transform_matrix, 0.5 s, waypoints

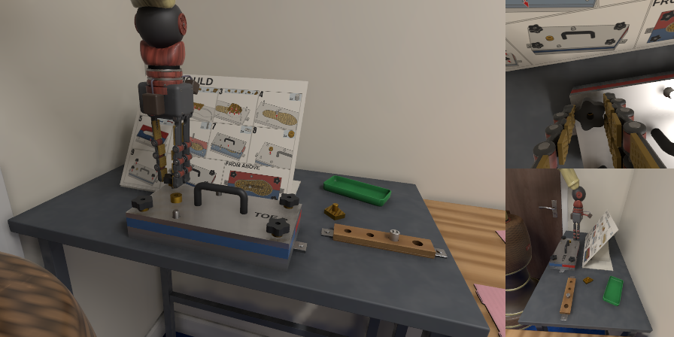R 557 27 85, 1 0 -100, -19 -98 0, 33. Camera 17 -252 320, 92 19 -35, 21 -98 3
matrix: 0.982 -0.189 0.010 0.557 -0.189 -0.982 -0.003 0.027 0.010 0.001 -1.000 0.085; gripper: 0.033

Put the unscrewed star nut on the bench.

matrix: 0.919 -0.393 0.008 0.556 -0.393 -0.919 0.000 0.031 0.007 -0.003 -1.000 0.105; gripper: 0.023
